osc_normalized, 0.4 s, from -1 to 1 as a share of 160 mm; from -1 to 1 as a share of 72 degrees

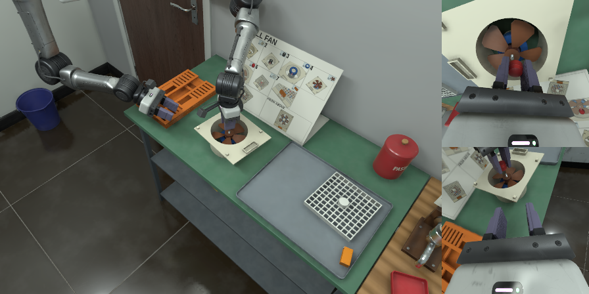R 461 92 144, 60 70 -38, 76 -65 0, 38. L 564 266 112, 0 0 -100, -99 12 0, 25. Base. Camera 1289 -78 958, -58 25 -77, 40 92 0

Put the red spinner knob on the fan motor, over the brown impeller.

[0.000, 0.000, 0.000, 0.000, 0.000, 0.000, 0.19, 0.000, 0.000, 0.000, 0.000, 0.000, 0.000, 0.60, 0.002, 0.000, -0.001]
